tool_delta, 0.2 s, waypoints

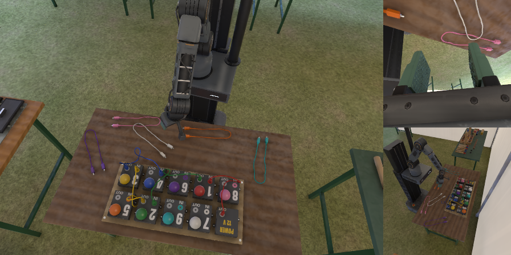R -69 863 570, -24 95 21, -82 -9 -56, 56. Base. Camera 1058, 3 84 53, 100 -3 0

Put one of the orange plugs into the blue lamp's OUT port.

R526433531471457451500 B500500500
